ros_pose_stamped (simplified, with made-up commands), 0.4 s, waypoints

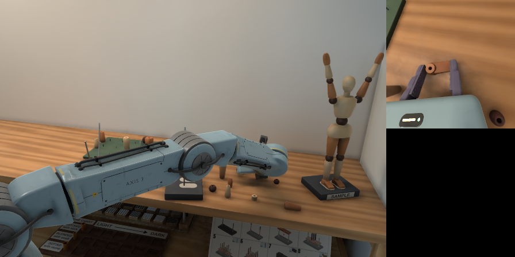R 755 -406 16, 76 30 -57, 37 -93 0, 48. Camera -297 -430 541, 91 22 -34, 24 -97 2
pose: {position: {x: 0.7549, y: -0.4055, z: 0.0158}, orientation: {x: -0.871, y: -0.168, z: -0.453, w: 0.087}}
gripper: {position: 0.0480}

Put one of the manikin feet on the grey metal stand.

pose: {position: {x: 0.7496, y: -0.4007, z: 0.0547}, orientation: {x: -0.871, y: -0.168, z: -0.452, w: 0.087}}
gripper: {position: 0.0421}
